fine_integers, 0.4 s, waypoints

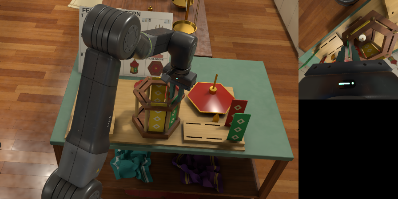R 571 -45 202, -1 0 -100, 3 100 0, 20. Base. Camera -237 -355 1039, 63 32 -71, 51 -86 6
57143,-4518,20233,-547,-31358,54,2002,0,0,0

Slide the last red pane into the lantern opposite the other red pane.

57723,-6250,24368,-3378,-31173,50,3402,-9,13,1
